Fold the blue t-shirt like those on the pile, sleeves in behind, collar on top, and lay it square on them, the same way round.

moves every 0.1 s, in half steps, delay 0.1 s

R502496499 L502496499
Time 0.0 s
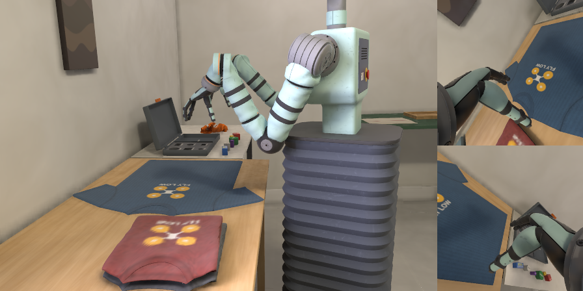C513 R500551675500600500411500547081t513490603i518589604m503590605e576555661 L483550575500600500588500453081t513510603i518411604m503410605e541567555

B501496505
B504485519
B509471536
B513459550
B515452559
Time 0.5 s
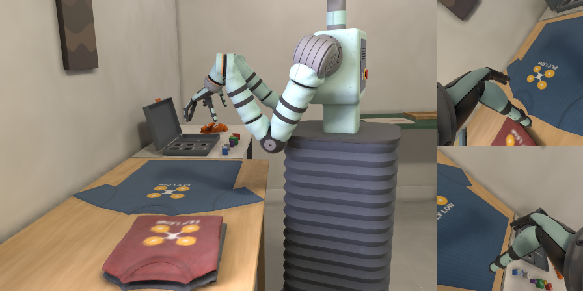C513 R492550675500600501407500537081t513490603i518589604m503590605e570555671 L486550573500600501593500463081t513510603i518411604m503410605e546566562

R504502512 B516449562
B516451561
B513458553
B510468539
B506481523
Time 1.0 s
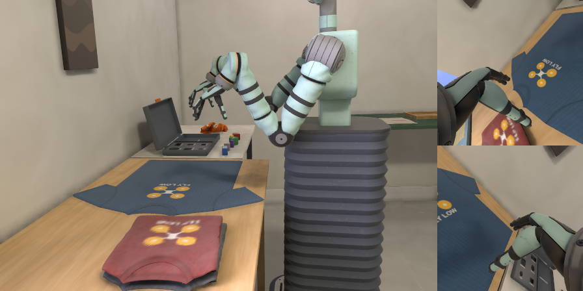C513 R479551679500600499402500519081t513490603i518589604m503590605e557555685 L492550578500600500598500481081t513510603i518411604m503410605e553566574

L505498489
hold
hold
hold
hold
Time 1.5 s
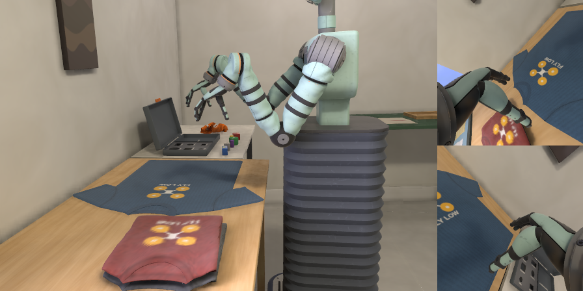C513 R477550677500600500401500516081t513490603i518589604m503590605e554555688 L494550576500600500599500484081t513510603i518411604m503410605e555567577

hold
hold
hold
hold
hold
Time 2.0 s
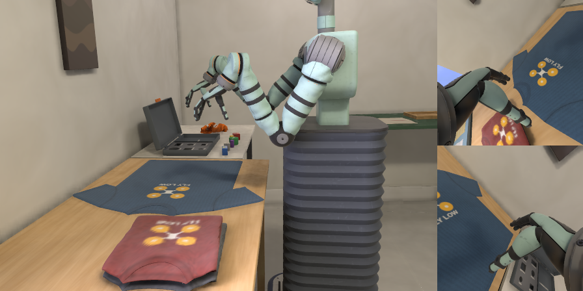C513 R477551678500600500401500516081t513490603i518589604m503590605e554555688 L493550577500600500599500484081t513510603i518411604m503410605e554566577

R508514509t500502500i500499500m500499500e511506526 L497514495t500498500i500501500m500501500e505514441
R512534521t500507502i500495501m500497500e524510549 L490534492t500493502i500505501m500503500e514522383
R514546524t500502500i500499500m500499500e534516545 L490546490t500498500i500501500m500501500e523516368
R518552526t500502501i500497501m500498500 L489552488t500497501i500503501m500502500e527506377
R522556531m500497500 L487560485m500503500e531502408
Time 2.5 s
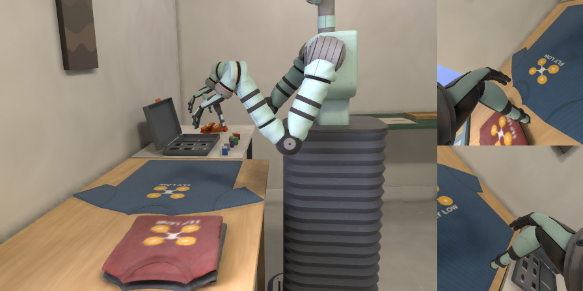C513 R479559682500600500401500516081t513494604i518586605m503588605e559557696 L491558575500600499599500484081t513506604i518414605m503412605e557570558

R524562535t500503500i500496500 L484566484t500498500i500504500
R523568537t500503500i500498500m500499500 L483570485t500497500i500502500m500501500
R524572542t500511501i500494501m500498500 L481574484t500489501i500506501m500502500
R524576542t500502500i500498500m500496500 L481578484t500498500i500502500m500504500
R526576541t500508501i500493501 L480578482t500492501i500507501
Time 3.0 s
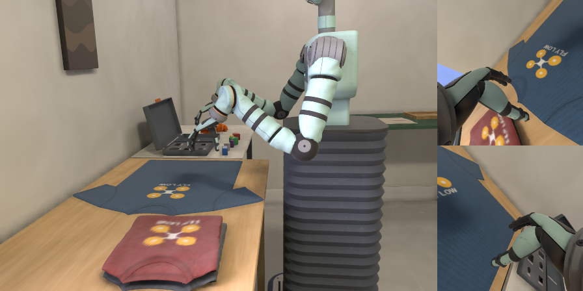C513 R485579692500600500401500516071t513499605i518581606m503585605e573563704 L486578571501600500599499484071t513500605i518419606m503415605e565570541

R527576539t500499499i500501499m500498500 L481578479t500501499i500499499m500502500
R526576541t500501499i500498499m500495500 L481578479t500499499i500502499m500505500
R525574539t500506500i500497500m500496500 L480578482t500495500i500503500m500504500
R525572539t500501500i500499500m500498500 L481576484t499500500i500501500m500502500
R525570539t500502500i500499500m500499500 L481572484t500499500i500502500m500501500
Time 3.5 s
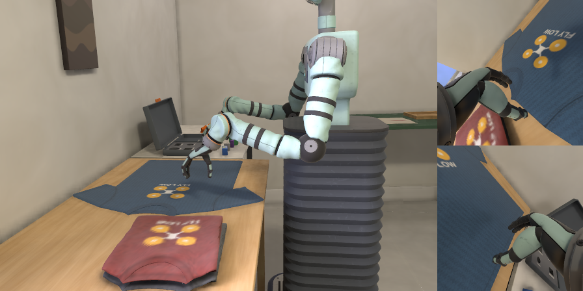C513 R492601703500600500401500516061t513504605i518577605m504578605e586566710 L480600566501600500599499484062t513496605i518423605m504422605e570570537

R522566536t500507500i500495500m500497500 L483568485t500493500i500505500m500503500
R520560532t500501500i500499500m500498500 L485562486t500500499i500501500m500502500
R518554529t500502500i500496500m500495500 L486556487t500497500i500502500m500502500
R517546525i500499500m500499500 L488548489t500487499i500509500m500506500
R516538520t500508500i500495500m500497500 L490538490t500499500i500502500m500504500
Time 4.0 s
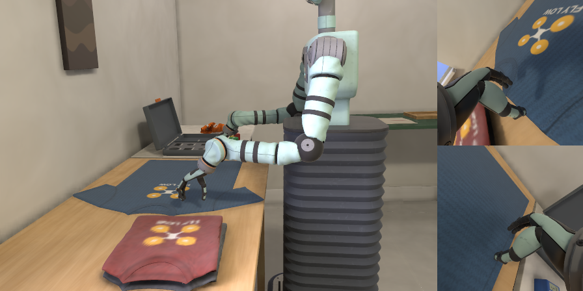C513 R497618712500600500401500516055t513507605i518574606m504575605e593566713 L475618562501600500599499484057t513494604i518426606m504424605e568569536

R509520513t500499500i500501500m500499500 L495520493t500492500i500505500m500504500
Rt500507500i500495500m500496500 Lt500507500i500497500m500501500
R502496499t500496500i500501500m500498500 Lt500505500
hold
hold
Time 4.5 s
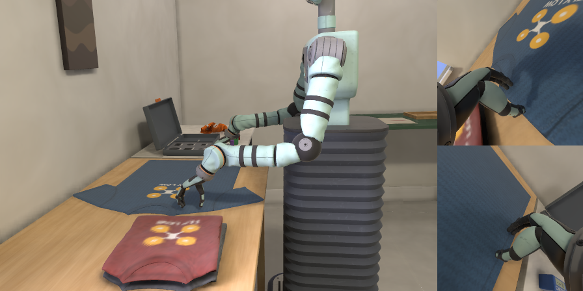C513 R499622714500600500401500516050t513509605i518571606m504572605e594566714 L473622561500600500599500484052t513492605i518429606m504428605e566569537

hold
R502496499 L503496501
R502494499 L503494501
hold
hold
hold
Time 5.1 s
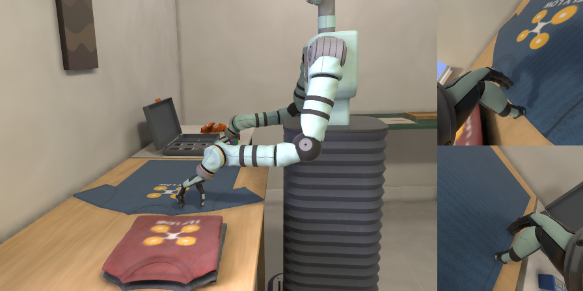C513 R499622714500600500401500516052t513507605i518572606m504572605e595566714 L474622561500600500599500484052t513493605i518428606m504428605e566569537

R502502499 L501502502
R502506499 L502506503
R500508500 L502508503
R502508499 L502510503
R502508499 L502510503
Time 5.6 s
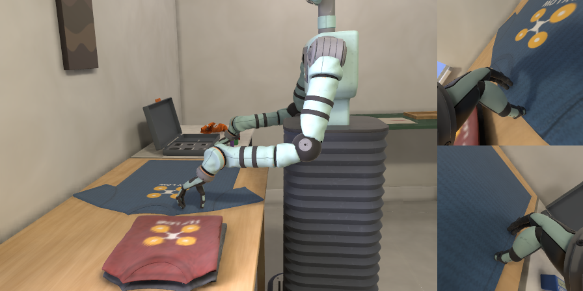C513 R499624714500600500401500516053t513507605i518572606m504572605e594566713 L474625562500600500599500484052t513493605i518428606m504428605e566569537

R503508501 L502508503
hold
hold
R502498499
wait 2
R502500499 L502500499
R502502499 L502504499i500499499
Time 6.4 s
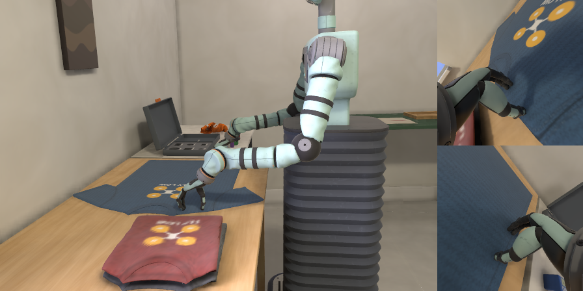C513 R499626714500600500401500516053t513507605i518572606m504572605e594566713 L474626563500600500599500484052t513493605i518428606m504428605e566569538

R502502499
Lm500499500
Rt500500499
hold
Rt500501499i500498499m500498500 Lt500498500i500502501m500502501
Rt500506500i500496500 Lt500494500i500505501
Rt501516499i500490499m500494499 Lt501487499i500509500m500504500
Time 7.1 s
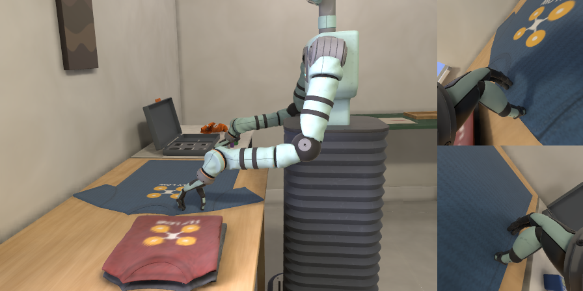C513 R499626714500600500401500516052t513507604i518572605m503572605e594566713 L474626563500600500599500484052t513493604i518428605m504428605e566569538

Rt501522497i500486499m500492499 Lt501483498i500512499m500506499
Rm500492499 Lt501483497i500513498m500507499
Rt500510498i500491499m500493500 Li500510499m500507500
Rt500502500 Lt500495499m500505500
R503500501t500496502i500499500m500499501 Lt500502501i500501500m500502500
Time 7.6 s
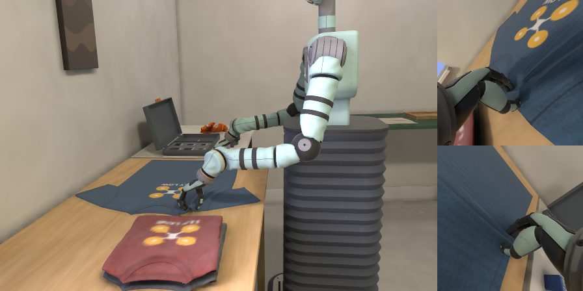C513 R499626714500600500401500516021t514528602i518560604m504563604e594566713 L474626563500600500599500484024t514475602i518441604m504436604e566569538

Rt499490502i500504501m500503501 Lt499509502i500496501m500498501
Rt499487502i500507501m500505501 Lt499512502i500493501m500497501
Rt499488502i500507501 Lt499512502i500493501m500497501
Rt500489501i500506501m500504501 Lt499510501i500493501m500497501
Rt500492501i500505501m500503501 Lt500508501i500494501m500497501
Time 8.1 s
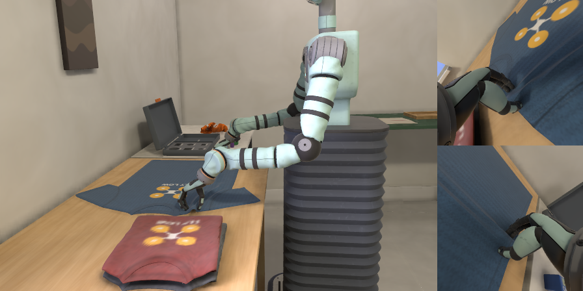C513 R499626714500600500401500516033t513517604i518563605m504564605e594566713 L474626563500600500599500484033t513483604i518438605m504436605e566569538

Rt500493500m500503501 Li500495500
Rt500500501i500499500m500499500 Lt501500500i500499500
Rt500507500i500496500 Lt500492499i500504499m500501500
Rt501516498i500492499m500496499 Lt501484498i500510499m500504500
Rt502523495i500487498m500494499 Lt502476495i500515498m500507499
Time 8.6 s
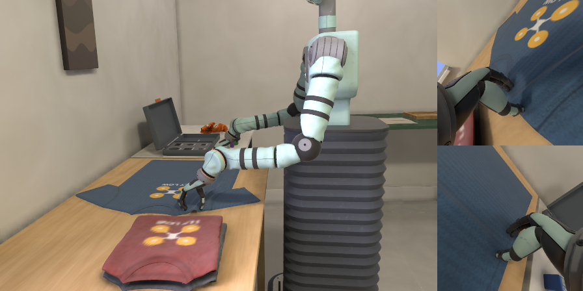C513 R499626714500600500401500516041t512511605i518565606m504565605e594566713 L474626563500600500599500484041t513488605i517434605m504435605e566569538

Rt502521495i500487497m500493499 Lt502479495i500513498m500507499
Rm500494499 Li500510498m500507499
Rt500503500i500496499 Lt500497500i500505499
Rt499497502m500498501 Lt499502501i500502500
Rt499495502i500501501m500500501 Lt499507503i500497501m500499501
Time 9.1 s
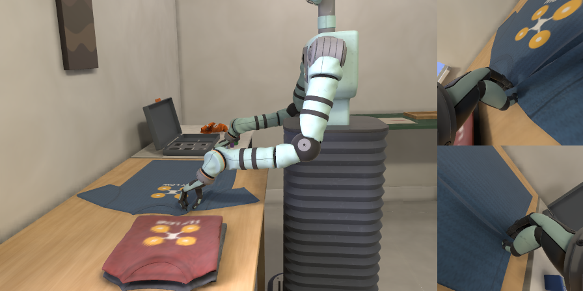C513 R499626714500600500401500516009t514533601i518553603m504557603e594566713 L474626563500600500599500484006t515465600i518449603m504444604e566569538

Ri500500501m500499501 Lt498510503i500496501
Lt499511503i500495502m500499502
Rt500500501i500499500 Lt499506502i500498502m500500502
Rt500506499i500495499m500497500 Lt500499501i500498501m500499501
Rt501509497i500493498m500496499 Lt501490498i500503499m500501499
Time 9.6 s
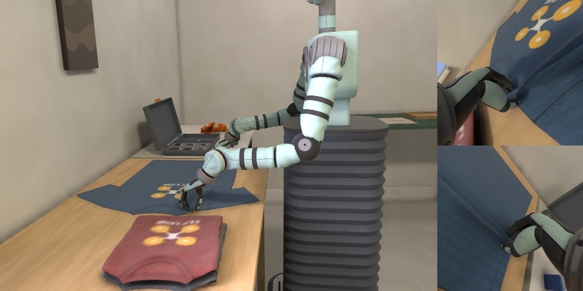C513 R499626714500600500401500516013t513529603i518553604m504556604e594566713 L474626563500600500599500484018t513475604i518446605m504444605e566569538

Rt500508497 Lt501486496i500506498m500503499
Rt500507498i499494499m500497500 Lt501487496
Rt501510496i499492497m500496499 Lt501487495i500509497m500505499
Rt502514494i499489496m500495498 Lt501486494i499510497m500505499
Rt503522489i499484493m500492497 Lt502479489i499515494m500508497
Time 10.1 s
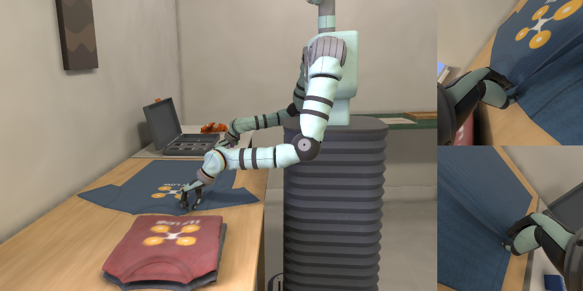C513 R499626714500600500401500516004t513534602i517550604m504551604e594566713 L474626563500600500599500484003t514464602i518450604m504447604e566569538

Rt503521490
Rt503524487i500482492m500492497 Lt503476487i499518492m500508497
Rt504525486i501481492m500491497 Lt503475486m500508497
Rt505526485i502480491 Li498519491
Lt502474485i493517492m500510496
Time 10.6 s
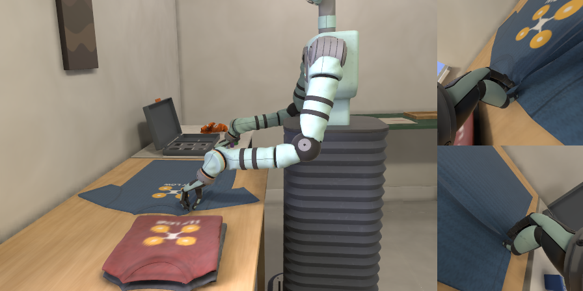C513 R499626714500600500401500516003t513535602i516550604m503550604e594566713 L474626563500600500599500484000t516463602i524452604m504449604e566569538

Rt503527485i497480491m501490496
Li497519491
Li498520490
Rt504528484i498479490m501490495 Lt504474484i499521490
hold
hold
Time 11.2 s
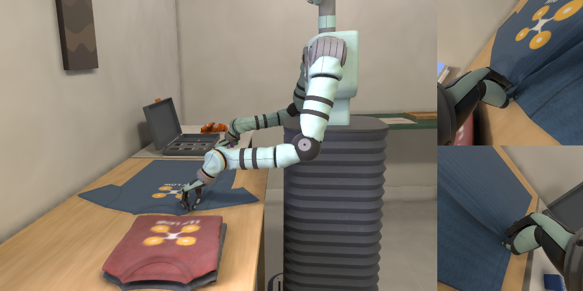C513 R499626714500600500401500516002t514534602i518549605m504549604e594566713 L474626563500600500599500484000t513463602i518450604m503450604e566569538

Lm501510496
hold
R500492500 L500492500
R498480501 L499482498
R494470502 L494470499
R494462502t504529484 L493462500
R492458503 L492458498
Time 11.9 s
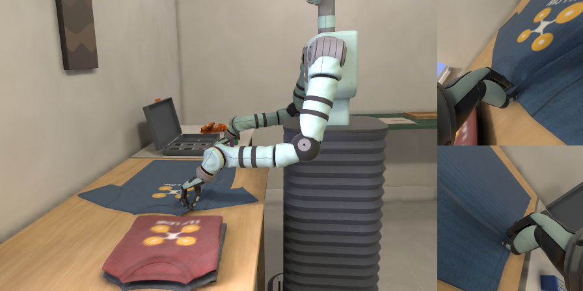C513 R498623714500600500401500516002t514534602i518549605m504549604e594566714 L473623563500600500599500484000t513463602i518451604m503450604e566569538

R488456504m500489495 L488456501
R485454503i498478489 L484454501
R483452504 L481450501
R479448505t504529483 L478448503
R475446505 L475446503
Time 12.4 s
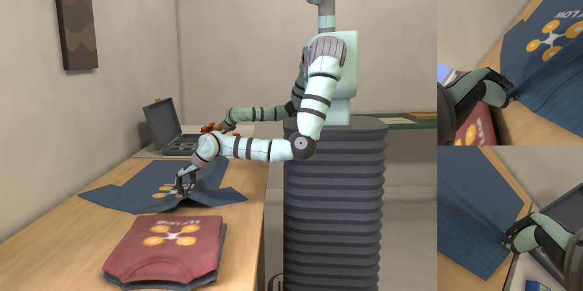C513 R494611715500600500401500516002t514534603i518549605m502549604e591564716 L469611563500600500599500484000t513463602i518451604m503450604e562568537

R472444505t504530483m502489495 L472446502
R472444505 L471444503
R470442506 L471442503
R469442507i498478489 L468442503
R469442504 L469442504
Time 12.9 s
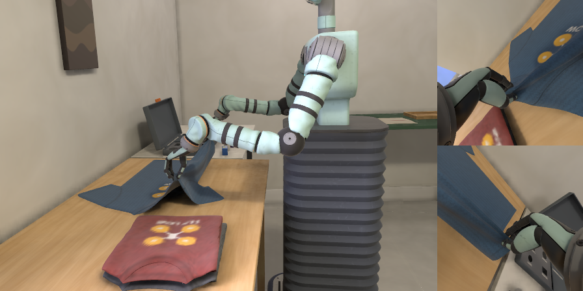C513 R485595717500600500401500516002t514534603i518549605m504549605e580559719 L460595564500600500599500484000t513463602i518451604m503450604e551563538

R469442504 L469442504
R469442504 L469442504
R472442505i498477489 L472444505
R472444505 L471446503
R472446505 L471446503
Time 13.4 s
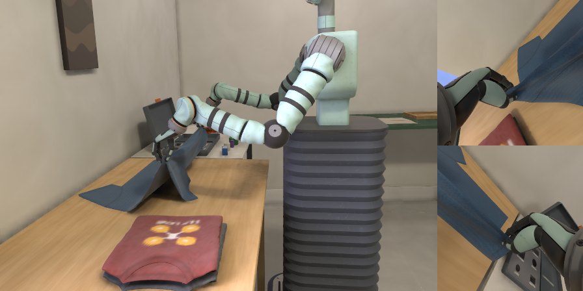C513 R476580719500600500401500516002t514534603i518548605m504549605e570552720 L451580566500600500599500484000t513463602i518451604m503450604e540556541

R472450505 L473450504
R472452502t504531482i498477488m500488494 L473452504
R475454503 L475454503
R478456503 L478456503
R480460502 L479460505
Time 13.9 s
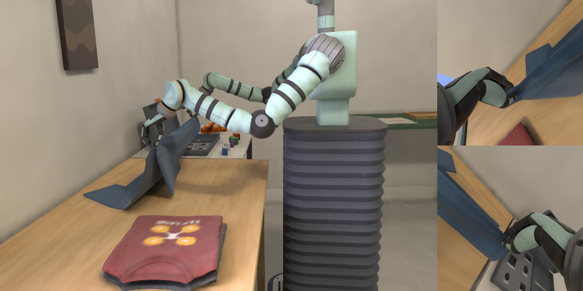C513 R469569720500600500401500516002t514534603i518548605m503548605e562546720 L443569567500600500599500484000t513463602i518451604m503450604e532550543

R481464504 L482466503
R485470503 L484470501
R488474501 L487474502
R493482500 L493482500
hold
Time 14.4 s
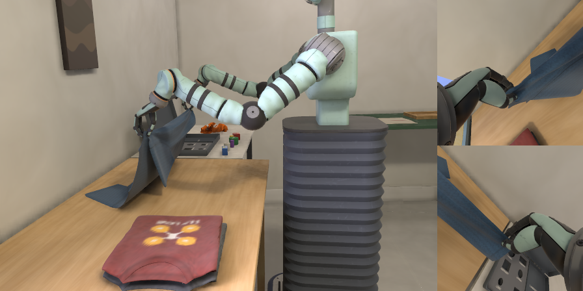C513 R463560721500600500401500516002t514534603i518548605m503548605e556540719 L438560568500600500599500484000t513463602i517451604m503450604e526544545

hold
L504494499
hold
hold
R503496501
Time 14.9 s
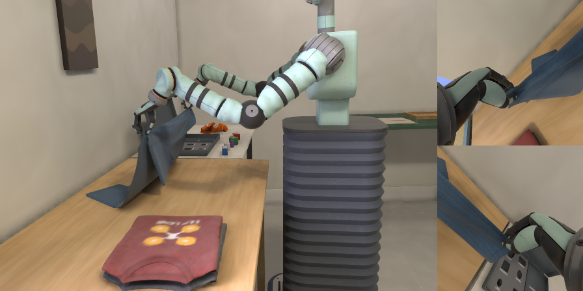C513 R463560721500600500401500516002t514534603i518548605m503548605e555540719 L437560568500600500599500484000t513463602i517451604m503450604e526543545

hold
hold
hold
hold
hold
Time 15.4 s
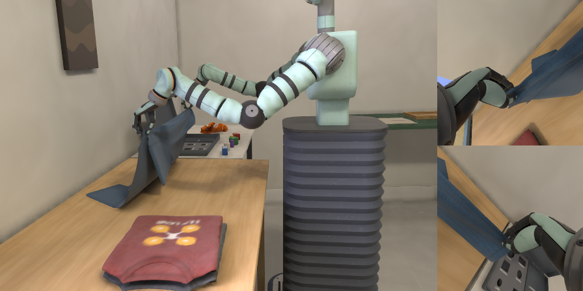C513 R463560721500600500401500516002t514534603i518548605m503548605e555540719 L437560568500600500599500484000t513463602i517451604m503450604e526543545

hold
hold
hold
hold
R510502498501500502500 L509502499
R518508497 L515508497499500503500
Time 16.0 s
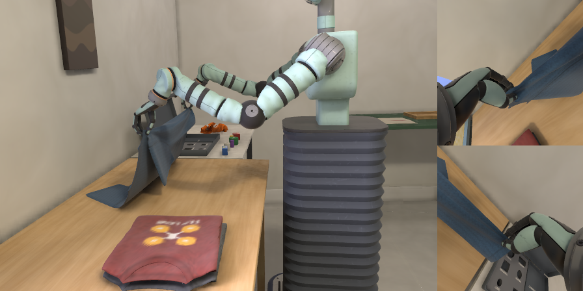C513 R463560721500600500401500516002t514534603i518548605m503548605e555540719 L437560568500600500599500484000t513463602i517451604m503450604e526543545

R522512497499500503500 L521512495
R525512497 L524514496499500503500
R525516497499500503500 L525518495502500503500
R525518497 L527520496502500503500
R529520497501500502500 L528520495
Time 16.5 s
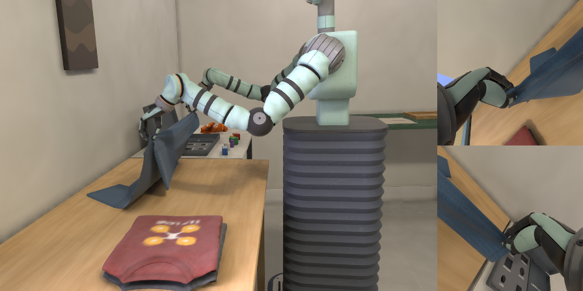C513 R468565720497600500401497516002t514534603i518548605m503548605e561545721 L443565567497600501599503484000t513463602i518451604m503450604e531549543

R532522497501500504500 L530522494499500503500
R532524497501500504500 L533524494501500504500
R534526496501500504500 L535526495501500504500
R534528493501500504500 L534528493501500504500
R535530495501500504500 L534530493
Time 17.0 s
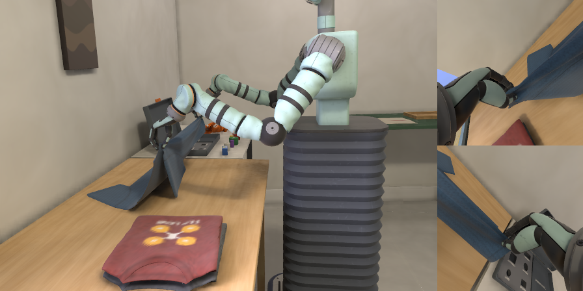C513 R477572719494600501402493516002t514534603i518548605m503548605e571552722 L451572566493600501598507484000t513463602i518451604m503450604e540556539

R537532494501500504500 L537532494501500504500
R537532494501500504500 L538532495502500506500
R538532495501500504500 L537532494501500504500
R540534494501500504500 L539534493501500504500
R540536494501500504500 L539536493502500506500
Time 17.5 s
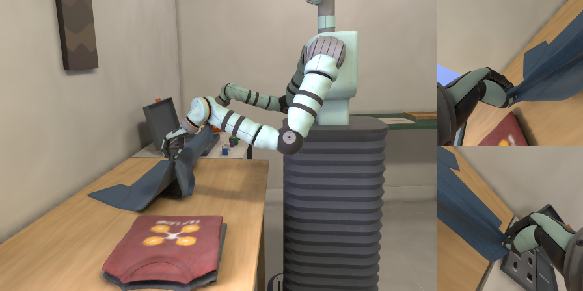C513 R486582718489599502402489516002t513534603i518548605m503548605e584559721 L461582564489599502598511484000t513463602i518450604m503450604e553563536

R540536494502500506500 L539536493502500506500
R539536493500500507500 L541536493501500504500
R540536492500500507500 L541536493501500504500
R541536493501500504500 L540536494500500507500
R540536494501500504500 L540536494500500507500
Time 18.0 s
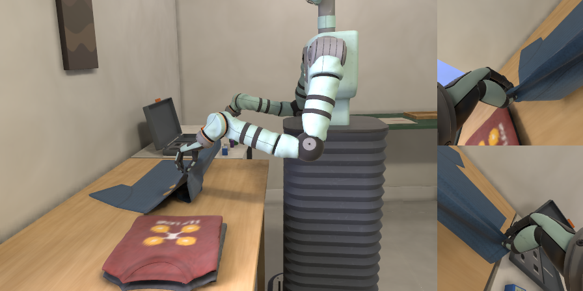C513 R497592716483599503403483516002t513534603i518548605m503548605e598564719 L471593562484599503597517484000t513463602i518450604m503450604e567568533

R540536494502500506500 L541536493502500506500
R540536494502500506500 L541536493502500506500
R540534494500500507500 L539536493502500506500
R540534494500500507500 L539534493502500506500
R540534494502500506500 L540532494500500507500
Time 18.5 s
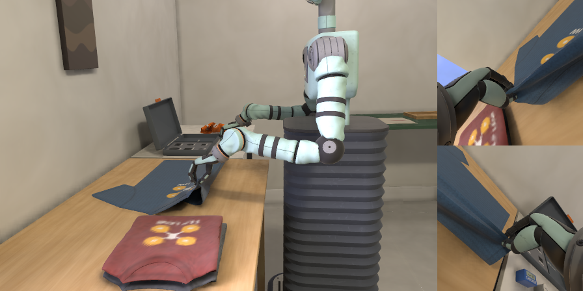C513 R507603714477597504404477516001t514534603i518548605m503548605e612566715 L482603560478597504596523485000t513463602i518450604m503450604e582570532

R538532495502500506500 L537532494500500507500
R537532494502500506500 L535532495502500506500
R535532495501500504500 L535530495502500506500
R534528496501500504500 L534528493501500504500
R533528494501500504500 L533528494501500504500
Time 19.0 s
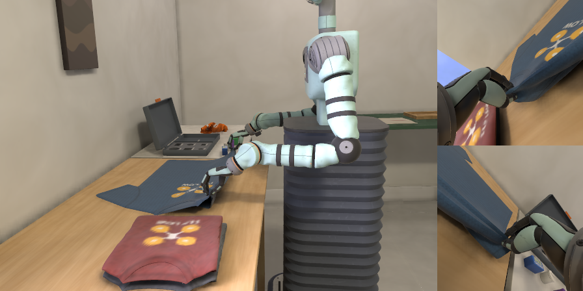C513 R517613712472596505405472516001t514534603i518548605m503548605e623567710 L492613559472596505595529485000t513463602i518450605m503450604e595570532

R533526494501500504500 L531526496501500504500
R531524496501500504500 L530524494501500504500
R528522495501500504500 L528522495
R527520496 L527520496499500503500
R524516496499500503500 L524518496499500503500
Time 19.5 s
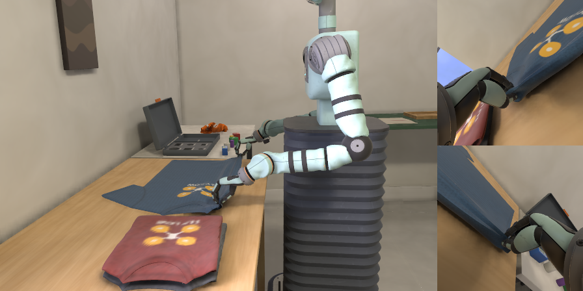C513 R525620711468595506407468516001t514534603i518548605m503548605e631567705 L500620558468595505593532485000t513463602i518450605m503450604e603569533

R522514497499500503500 L522514497501500502500
R518512497 L519512496501500502500
R516512499501500502500 L515512497
R509506499 L509506499
hold
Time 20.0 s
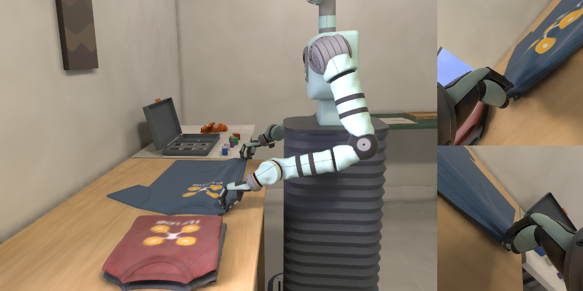C513 R530624710466594506407466515001t514534603i518548605m503548605e636567702 L505624557467594506593534485000t513463602i518450605m503450604e608568534

R500498500
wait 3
L499498498
R498500501
hold
hold
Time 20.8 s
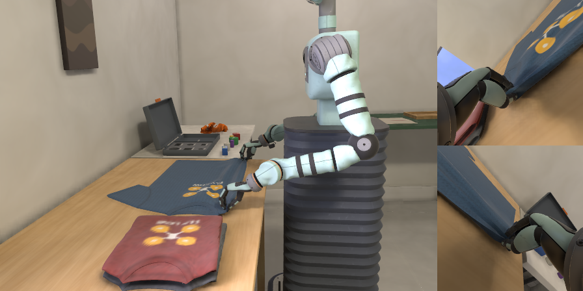C513 R530625710466594506407466515001t514534603i518548605m503548605e635567702 L505624557467594506593534485000t513463602i518450605m503450604e608568533

hold
R504498499499500503500 L504498499499500503500
R509498499 L509500499501500504500
R512498499501500504500 L512500496501500504500
R515498497501500504500 L515498497501500504500
R517498496501500504500 L516498499502500506500
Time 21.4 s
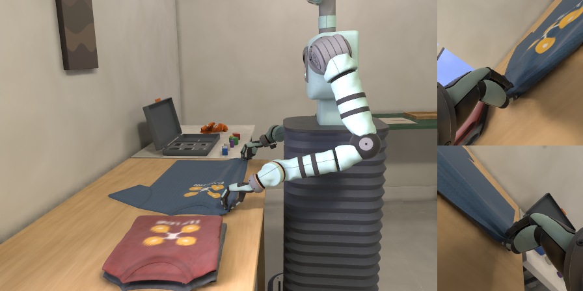C513 R532625710464593506408464515001t514534603i518548605m503548605e637566701 L506625556464593506592536485000t513463602i518450605m503450605e610568534

R518500497502500506500 L518500497502500506500
R516500499502500506500 L517500496501500504500
R516500499501500504500 L515500497501500504500
R513500498501500504500 L513500498501500504500
R509500499 L509498499501500504500
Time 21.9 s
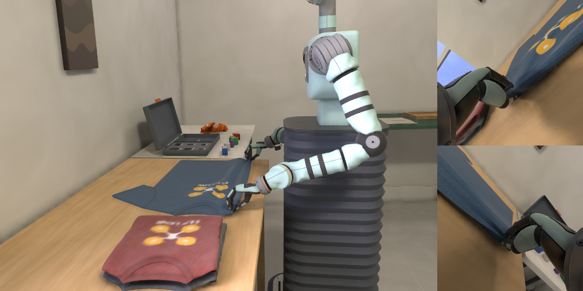C513 R536625709460591507410459515001t514534603i518548605m503548605e642565698 L511625555460591507590541485000t513463602i518450605m503450605e615566534

L504498499
hold
R500498500
hold
Lt504476487i499520491m501509496
Rt502523488i498482491m501491496 L502498499t503481491i499516494m501507497
R503496501t500507497i499493497m501497499 L502496499t503483492i499515494
